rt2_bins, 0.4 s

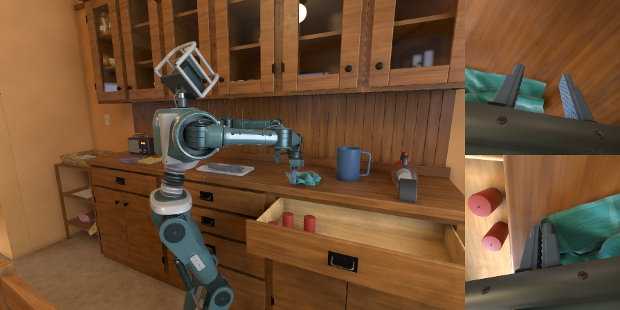R 556 -54 209, 0 0 -100, 51 86 0, 2. L 574 164 271, 0 0 -100, 38 93 0, 48. Base. Camera -118 -1133 599, 30 93 -20, 95 -31 -3

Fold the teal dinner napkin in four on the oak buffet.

0 128 128 128 128 128 128 247 154 112 109 128 128 120 144 128 128 128
